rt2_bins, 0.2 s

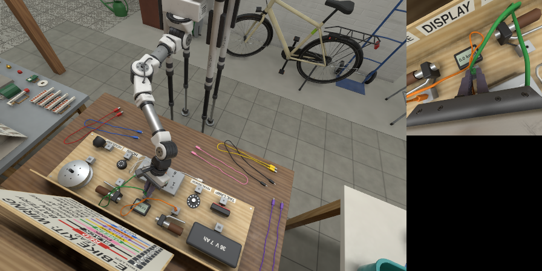R 971 223 863, 56 -15 -81, -26 -97 0, 11. Base. Camera 1123 470 1658, -54 -16 -83, -40 91 9

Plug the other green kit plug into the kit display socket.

0 128 128 125 128 128 128 255 128 128 128
